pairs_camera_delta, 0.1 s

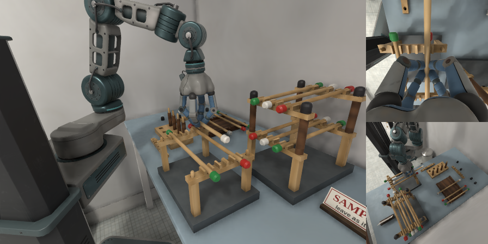R 53 -4 621, 10 92 38, 94 4 -35, 15, tips 0 -17 155, 17 0 156, 0 17 156, -17 0 156. Base. Camera 431, -10 -92 -37

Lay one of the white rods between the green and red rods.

position x=-3 y=+21 z=-43 rotation rx=-0.4 ry=+0.0 rz=+0.2 grip=-14 thumb thumb_x=+0 thumb_y=+19 thumb_z=-11 index index_x=-30 index_y=+0 index_z=-19 middle middle_x=+0 middle_y=-30 middle_z=-20 ring ring_x=+30 ring_y=+0 ring_z=-20 | base forward=+0 left=+0 turn_left=+0.0
